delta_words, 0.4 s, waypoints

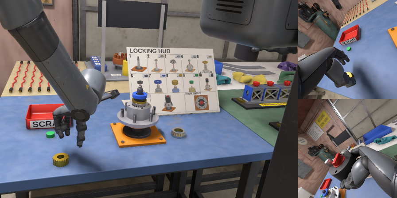R 378 159 1030, -95 26 -15, -16 0 99, 77, tips 10 1 123, 28 93 125, 6 95 125, -17 96 121. L -196 430 746, 0 100 0, 76 0 -65, 58, tips 17 -9 124, 27 -83 125, 6 -84 125, -13 -41 61. Base. Camera 505, 3 36 93, 100 -8 0

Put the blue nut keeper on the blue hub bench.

R up 2 close 15t508542495i498476500m500486499r501494501 L right 92 up 68 away 86 tipaway 0 open 9t500505500i500495500m500495500r500500506 B500500500
